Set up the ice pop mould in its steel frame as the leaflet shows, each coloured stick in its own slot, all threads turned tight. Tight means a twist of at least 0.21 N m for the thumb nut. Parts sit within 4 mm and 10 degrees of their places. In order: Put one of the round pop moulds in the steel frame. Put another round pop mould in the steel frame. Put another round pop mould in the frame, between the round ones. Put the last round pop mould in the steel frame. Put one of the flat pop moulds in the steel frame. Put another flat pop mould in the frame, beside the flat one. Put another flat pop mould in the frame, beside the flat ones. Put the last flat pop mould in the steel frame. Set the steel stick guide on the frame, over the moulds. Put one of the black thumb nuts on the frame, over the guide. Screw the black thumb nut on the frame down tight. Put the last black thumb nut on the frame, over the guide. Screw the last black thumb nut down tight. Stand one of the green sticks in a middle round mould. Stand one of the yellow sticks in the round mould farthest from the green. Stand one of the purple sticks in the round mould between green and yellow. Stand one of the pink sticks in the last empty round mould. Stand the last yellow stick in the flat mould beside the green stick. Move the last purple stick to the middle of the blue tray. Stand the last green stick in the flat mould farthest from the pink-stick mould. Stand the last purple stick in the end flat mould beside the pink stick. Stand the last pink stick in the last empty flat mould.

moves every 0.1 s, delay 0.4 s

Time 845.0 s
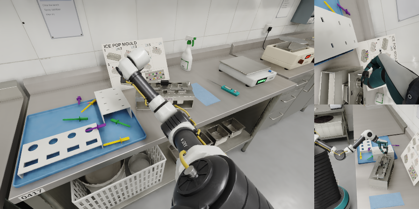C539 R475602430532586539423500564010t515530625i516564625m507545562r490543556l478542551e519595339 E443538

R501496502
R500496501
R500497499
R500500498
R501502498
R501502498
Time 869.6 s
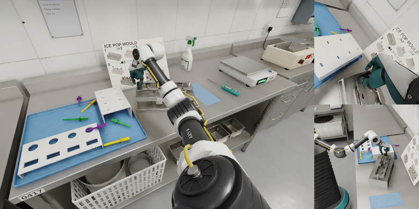C539 R477606426500600500423500564014t518529624i515570626m507544574r490540566l479539559e528585343 E443538

R510498509i500491499
R496498513i500489498
R482498512i501490498
R480498502i500498500
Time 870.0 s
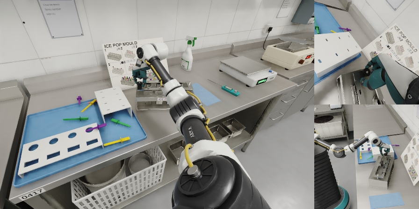C539 R480606429500600500423500564020t515525624i515576626m507544574r490540566l479539559e526583344 E443538

R488498492i500503501
R492498487
R491498487t506505500
R488498488t507507500i500501500
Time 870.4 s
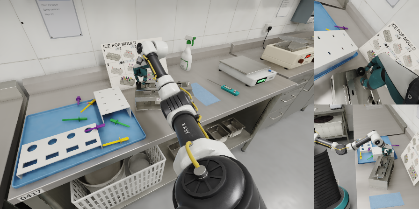C539 R476606435500600500423500564016t514523624i515565624m507544574r490540566l479539559e512578345 E443538

R490499488t507508499
R505499483t507510499
R517499481t504509498
R516498486t499501500
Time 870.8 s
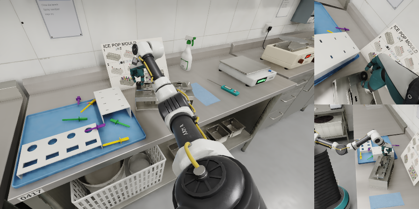C539 R473606431500600500423500564022t511519625i515568625m507544574r490540566l479539559e515582344 E443538

Rt497498500
Rt497496501
hold
R501498499
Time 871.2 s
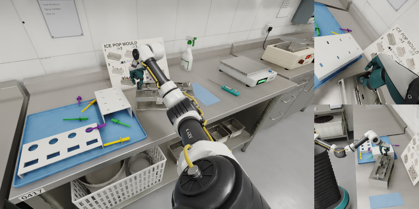C539 R477606425501600501423500564013t519528624i515569625m507544574r490540566l479539559e529585343 E443538

R504498504i499498500
R506498508i499497500
R509498510
R512499510i499496499
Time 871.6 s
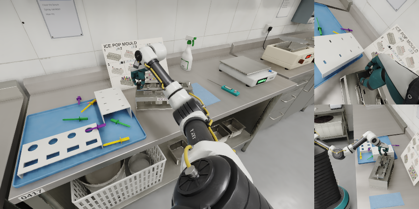C539 R477606425500600500423500564017t516525624i515570626m507544574r490540566l479539559e529585343 E443538

R515499508
R513498510i499492498
R500498515i499489498
R483498514i501489498
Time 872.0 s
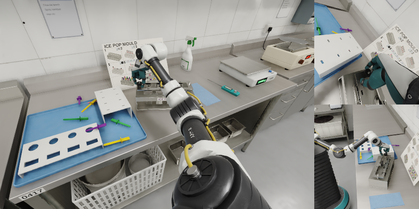C539 R478606428499600500423500563019t515524625i515573626m507544574r490540566l479539559e526583344 E443538

R479497502i500498500
R486497491i500502501
R492498487i500504501
R491498487t506504500
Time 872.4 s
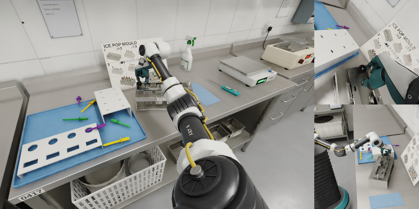C539 R479606434499600500423500564016t515524625i515567625m507544574r490540566l479539559e514578345 E443538

R488498488t507506499
R490498488t508508499
R502498483t510511499
R517498482t505510499
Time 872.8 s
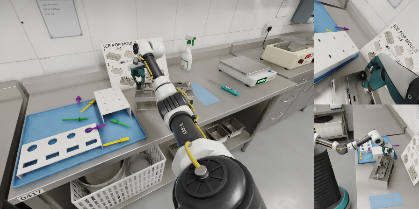C539 R475606432500600500423500564021t510520625i515568625m507544574r490540566l479539559e515581344 E443538

R518499491t500502500
R512498502t497498500
R508498508t496496501
R510498510i499497499
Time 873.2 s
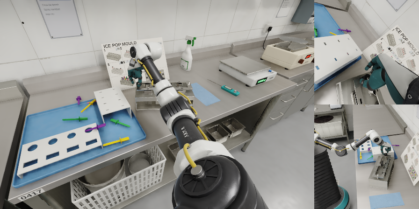C539 R474606427501600500423500564015t518527624i515569625m507544574r490540566l479539559e525585343 E443538

R515498510
R516498512i497498500
R506498520i496497499
R489499519i498490499
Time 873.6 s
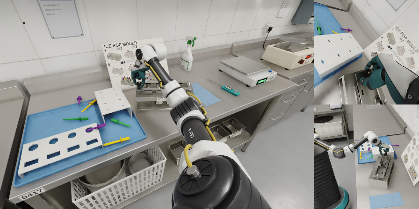C539 R478606428499600500422500563016t515526624i517570626m507544574r490540567l479539559e525584344 E443538

R480497504i499496499
R485496491i501500500
R491497486i500501500
R491497486t506502499
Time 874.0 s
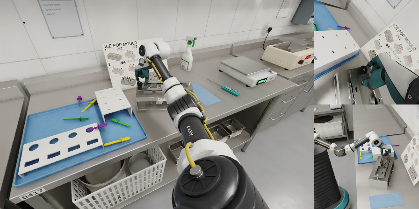C539 R479606434499600499423500564017t515525625i515569625m507544574r490540567l479539559e515578345 E443538

R489497487
R487497487t511504500
R493497485
R503498486t513510499
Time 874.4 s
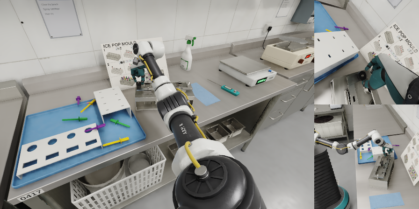C539 R475606432501600500423500564018t505523624i515568625m507544574r490540567l479539559e515581344 E443538

R508499492t507506499
Rt500500501
Rt496498501
hold
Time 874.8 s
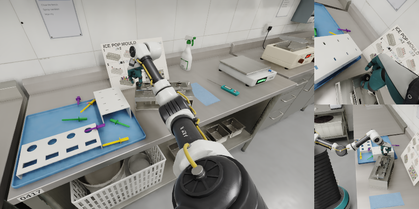C539 R472606428500600501423500564017t515524624i515568625m507544574r490540567l479539559e520585343 E443538

hold
hold
R500497497
R501497497
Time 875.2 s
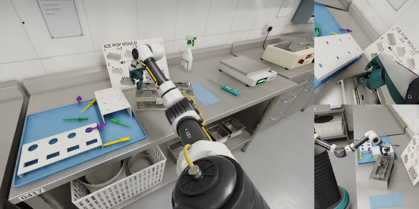C539 R474606427500600500423500564016t516525625i515568625m507544574r490540567l479539559e521585343 E443538

hold
hold
hold
R506498504
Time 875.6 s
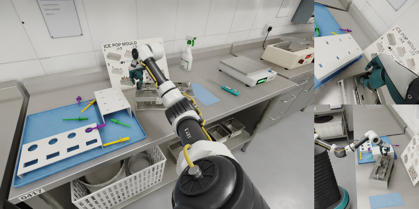C539 R474606427500600500423500564016t515525625i515568625m507544574r490540567l479539559e522585343 E443538

R510498508
R508498506
R504498501
hold
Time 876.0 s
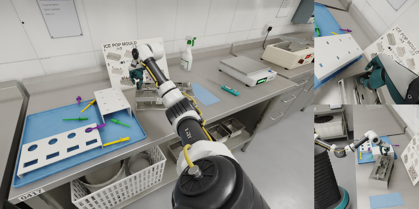C539 R474606427500600500423500564016t515525625i515568625m507544574r490540567l479539559e522584343 E443538

hold
hold
hold
Ri501499500
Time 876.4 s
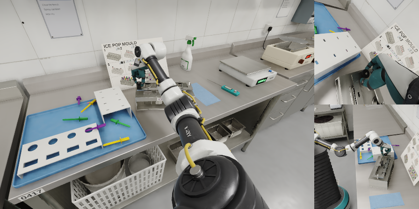C539 R477606430500600500423500564017t515525625i515569625m507544574r490540567l479539559e521583344 E443538

R501498499
Ri500498500
R501498499
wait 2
Rt500506500
hold
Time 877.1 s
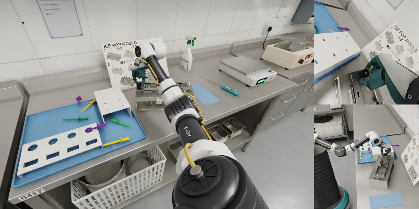C539 R477606430500600500423500564017t515525625i515569626m507544574r490540567l479539559e521583344 E443538

hold
Rt500507498i501490498r500500499
Rt502522492i504475492m500500497r500500497l500500498
Rt504535484i506462483
Rt505537482i507461481m500500497r500500497l501500497
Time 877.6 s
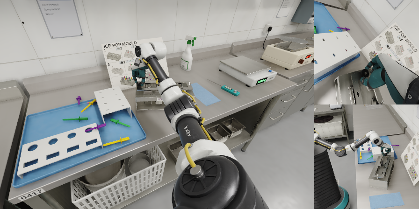C539 R477606430500600500423500564013t515529625i515569626m507544574r490540566l479539559e521583344 E443538

Rt505538481i506461480m500500497r500500497
R501497497500501500500t505537482i506461481m500500497r500500497l501501498
R501497498500507500500t506535483i507463482m500500497r500500497l500500498
R501497498500513500500t506532485i506465484m500500497r500500497l500500498
R501497498500518500500t505530487i505468486m500500497l500500498
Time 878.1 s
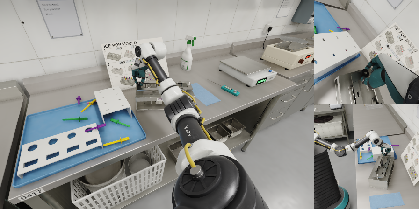C539 R477606430500600500423500564010t515531624i515567625m507544571r490540563l479539557e521583344 E443538

R501497498500520500500t507529488i505470487m500500497r500501497l500501498
R502497498500520499500t508528489i504470488m500500497l500501498
R502497499500520499500t510528489i504471489m500501498
R503497499500521499500t511528489i505472489r500501499l500501499
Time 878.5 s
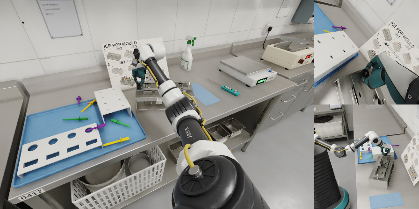C539 R477606430500600500434500575010t512530624i516567625m507544566r490540559l479540554e522585343 E443538

R501497497500520500500t510530488i498470487l500501499
R498497496500519500500t509537482i490466481r500501499
R499497497501520499500t512538481i494463479r500501499
R503497499500519499500t519538481i502463480
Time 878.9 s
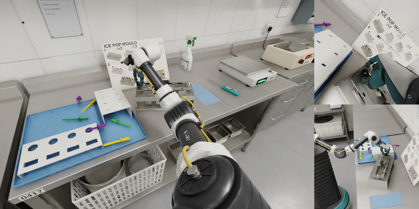C539 R478606430500600500458500591008t513531624i532562625m507545563r490541557l478541552e520588341 E443538

R505497499500516499500t523535483i502467483r499501499
R506496499500511499500t524533485i502470486m500500499
Rt525531487i502473489
Rt523529488i501474489
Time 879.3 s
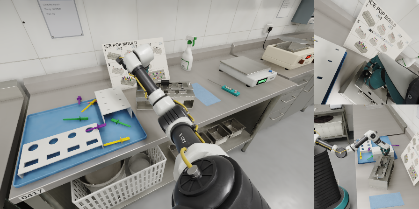C539 R477606430499600500483500599008t504531623i519564625m507545563r490542556l478542551e515591340 E443538

R505497498t521528489i503476491
Rt514521494i502483495
Rt504507499i499494499
Rt498499500i498501500
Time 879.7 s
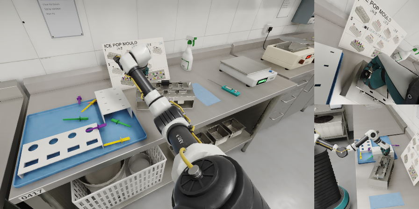C539 R477606430499600500491500600011t508529624i515566625m507545562r490543556l478542551e513591340 E443538

Rt499497500i499502500
Rt498495499i500504499
Rt502491500i500507499m500499505r500500503l501498504
Rt504494501i500506500m500499506r500499503l500499503
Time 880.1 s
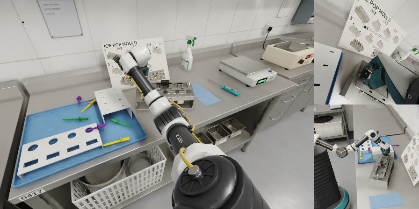C539 R477606430500600500492500600013t510529624i515568626m507545562r490543556l478542551e513591340 E443538

Rt505497501i500501501m500500506r500498507l501498506
Rt504500500m499500506r500499503l500500503
Ri500497500m499500506r500500502l500500503
Rm500500502r500500502l500500502
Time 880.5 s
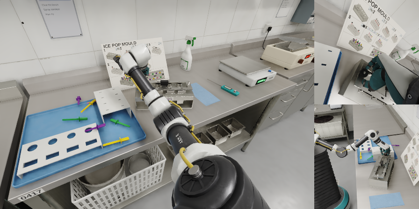C539 R477606430500600500493500600023t511521624i515574625m507544566r490542558l478540554e512591340 E443538

Rm500500502
Rr500500502
Rm500500502r500500502l501500501
hold
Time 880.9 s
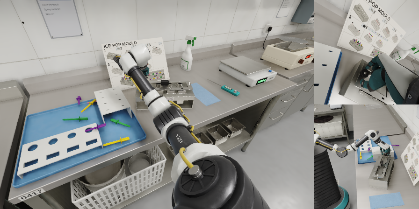C539 R477606430500600500493500600022t514521624i515572626m506544572r490541563l478540558e512591340 E443538

hold
Rr500499501
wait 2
R500498498500493500500
R500498499500485500500
R501498499500474500500
R501498498500465501500
R501497498500461501500
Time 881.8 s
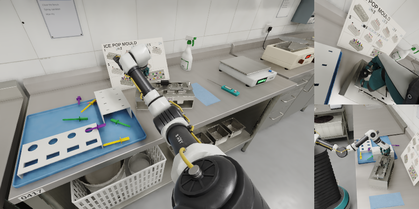C539 R477606430500600500492500600022t515521624i515572626m506544574r490540566l479539559e512591340 E443538

R500497498500463501500
R499498498501471501500
R499498498501480501500
R500498498500490500500
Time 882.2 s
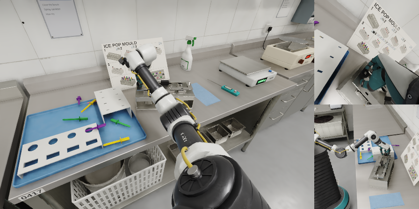C539 R477606430501600500453501588022t515521624i515572626m506544574r490540566l479539559e521587342 E443538

hold
hold
hold
hold
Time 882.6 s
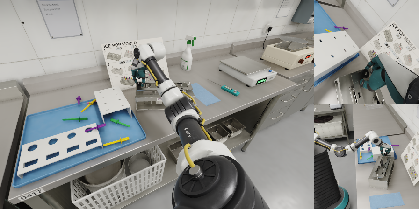C539 R477606430500600500424500565022t515521624i515572626m506544574r490540566l479539559e520583344 E443538

Rt500505501i500494500
Rt500511501
Rt500510500i500494500
Ri500499500
Rt502514495i503483495m500500499r500500499l500500499
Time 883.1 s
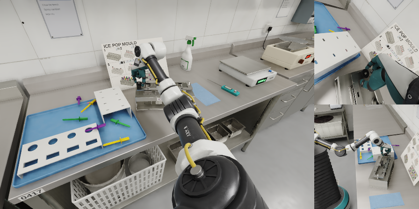C539 R477606430500600500423500564021t515522624i515571626m506544574r490540566l479539559e520583344 E443538

Rt503527489i505470488m500500497r500500497l500500497
Rt504533485i506464484
Rt503536484i507463483m500500497r500500497
Rt504538482i508461481m500500497r500500497l501501498
R500497497500505500500t503538482m500500497l501501498
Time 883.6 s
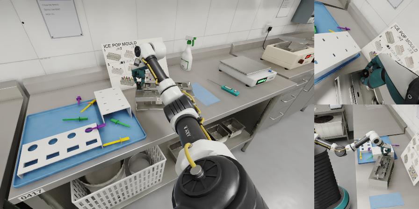C539 R477606430500600500423500564012t515529624i515568626m506544574r490540565l479539559e520583344 E443538

R501497497500511500500t503537483i507462482m500500497r500500497l501501498
R500497498500515500500t503535484i507464483m500500497r500501497l500500498
R501497498500517500500t504533485i506465484m500500497l500500498
R501497498501517500500t505532487i505467486m500500497r500501498l500500498
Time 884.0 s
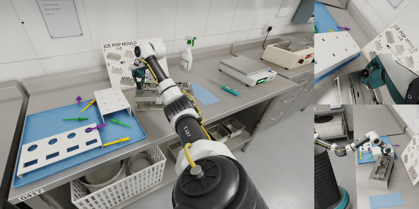C539 R477606430500600500425500566011t516530624i515567625m507544569r490540561l479540555e520583344 E443538

R501497498501517500500t506530488i504469487m500500497r500501498l500501498
R501497498500516500500t507530488m500501498
R501497498500513500500t509529488i502470487m500501498r500501499
R501497498500508500500t510528489r500501499
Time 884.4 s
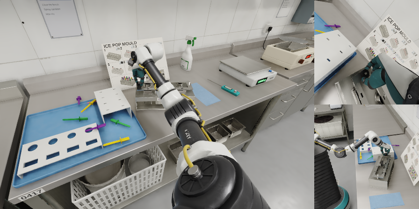C539 R477606430500600500443500582010t512530624i517566625m507544565r490541558l478541553e522587342 E443538

Rt512529488r500502499
Rt512530487i500469486
Rt513531487
Rt510524491i499473489
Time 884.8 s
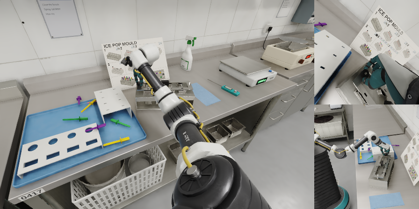C539 R477606430500600500459500591010t509531624i520565625m507545563r490542556l478541551e520589341 E443538

Rt504508498i500491498
Rt500499500i503501500
Rt501498500i505503501
Rt501496500i502504500
Rt503491500i500507500m500499505r500499502l500500503
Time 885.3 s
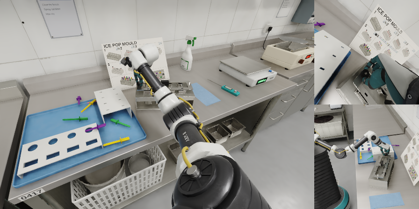C539 R477606430500600500459500591011t509530624i515566625m507545562r490543556l478542551e520589341 E443538

Rt504493500i497507499m500499506r500498506l500499503
Ri496502500m500501507r500498504l501498506
Rt502500501i496498500m500500506r500497504
Ri498497500m500500505r500498504l500500503
